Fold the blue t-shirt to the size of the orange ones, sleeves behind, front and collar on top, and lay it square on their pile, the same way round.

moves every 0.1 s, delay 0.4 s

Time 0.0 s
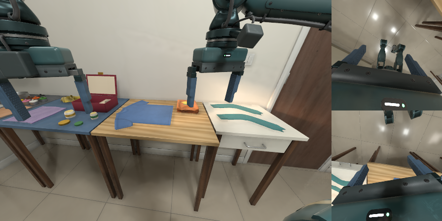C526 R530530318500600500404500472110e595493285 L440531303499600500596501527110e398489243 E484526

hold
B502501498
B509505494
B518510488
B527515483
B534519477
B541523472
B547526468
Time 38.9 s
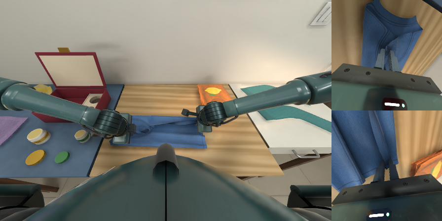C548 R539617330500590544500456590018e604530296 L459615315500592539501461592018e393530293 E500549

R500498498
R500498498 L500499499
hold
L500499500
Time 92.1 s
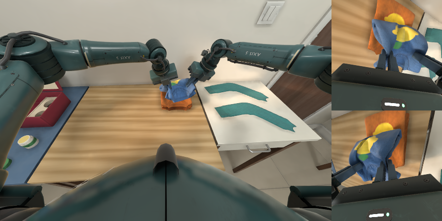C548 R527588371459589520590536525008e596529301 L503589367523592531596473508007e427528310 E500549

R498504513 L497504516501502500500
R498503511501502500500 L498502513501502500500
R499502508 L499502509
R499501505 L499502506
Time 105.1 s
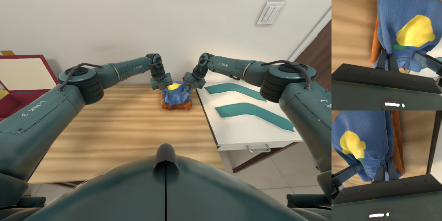C548 R527609375465594498594535504020e577541309 L501610373527596501596473505019e444546312 E500549

R504500501500500494500 L496501500500500505500
R504500501500500495507 L497501500500500504506
R505500500500500495500 L496500500500500503500
R504500500500500496507 L497500500500500502507
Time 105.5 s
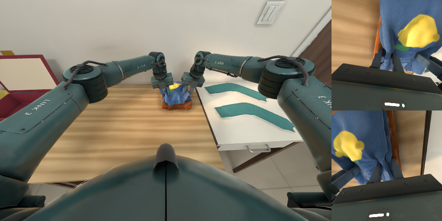C548 R528609375479598499598521505035e573538310 L499609373517599501598483505033e448544312 E500549

R504500500500500497500 L496500500500500502500
R504501500500500498507 L496500500500500502506
R504501500500500498500 L496501500500500502500
R504500500500500498508 L497501500499500502506
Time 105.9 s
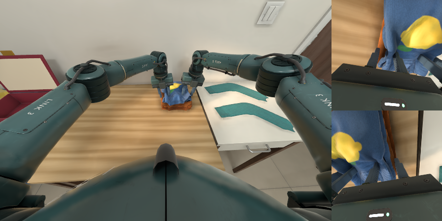C548 R530609376486599499599514505047e571537311 L498609373512599501599488505043e449543312 E500549

R504500500500500498500 L496500500
R504501500 L497500499500500501500
R503501500500500499500
hold
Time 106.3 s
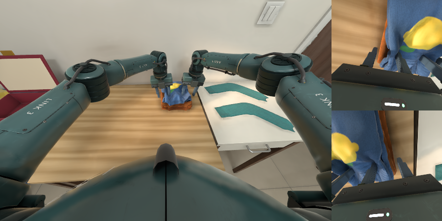C548 R532609376489599499599511505064e571537311 L496610373509600500599491505058e450543312 E500549

hold
hold
hold
hold
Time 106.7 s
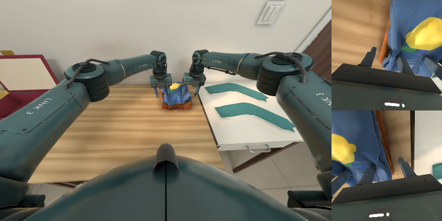C548 R533609376491600499599509505065e571537311 L495609373508600500600492505058e449543312 E500549

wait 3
L499500500
hold
R501500501 L498500500
R502500501 L497500500
R502500500 L495499500
R502500500 L495498500
R502499500 L494498500
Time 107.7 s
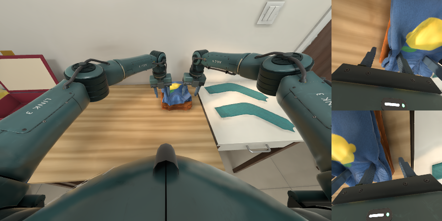C548 R533609376491600499599509505065e571537311 L495609373508600500600492505058e449543312 E500549

L494498500
R502500500 L493498500
R502499500 L493497500
L493496500
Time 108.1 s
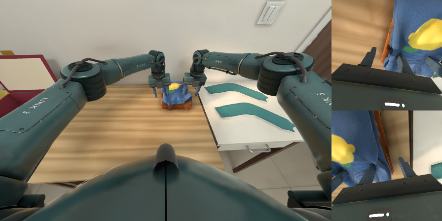C548 R534609376491600499599509505065e572537311 L493609373508600501600492505058e446542312 E500549

R501497500 L494495499
R502493500 L493492499
R502488500 L493490500
R502486500 L494488500
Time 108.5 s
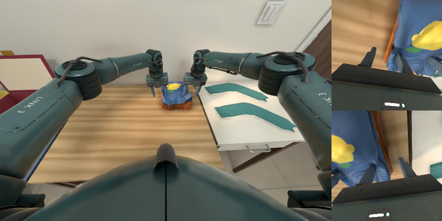C548 R535608376491600499599509505065e573536310 L489607373508600500600492505058e443541312 E500549

R502485500 L497488499
R502484498 L497486498
R501482497 L497484497
R501483497 L499485496e494488499
